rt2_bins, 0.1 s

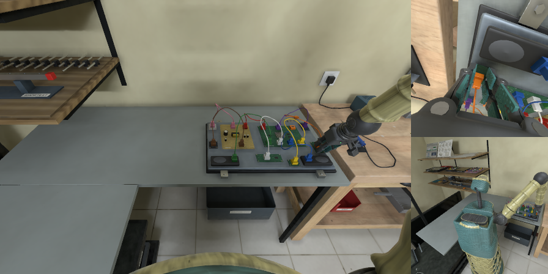R 568 -644 922, 40 -12 -91, 22 98 -4, 23. Base. Head -12 42. Camera 132 -19 1489, 72 -16 -67, -21 -98 0

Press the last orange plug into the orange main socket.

0 123 129 138 131 140 127 202 128 128 128 128 128
